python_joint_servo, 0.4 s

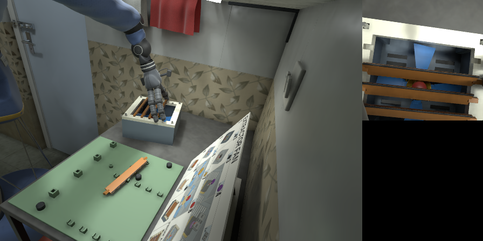R joints -12 124 6 119 -65 1 -96, 637 -650 115, 27 -30 -92, -71 -71 2, 152, tips 0 -107 167, 15 102 170, -15 105 169. Torso joints 532. Base. Camera 142 -1279 521, 60 62 -50, 76 -65 11
arm.servo_j([-0.205, 2.157, 0.101, 2.072, -1.141, 0.014, -1.671])
arm.gripper.move(0.152)
arm.move_thumb(0.000, -0.107, 0.167)
arm.move_index(0.015, 0.102, 0.170)
arm.move_middle(-0.015, 0.105, 0.169)
torso.move(0.532)
base.move(0.000, 0.000, 0.000)

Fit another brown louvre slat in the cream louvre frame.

arm.servo_j([-0.219, 2.156, 0.110, 2.023, -1.144, 0.103, -1.709])
arm.move_thumb(0.000, -0.104, 0.169)
arm.move_index(0.015, 0.103, 0.169)
arm.move_middle(-0.015, 0.101, 0.171)
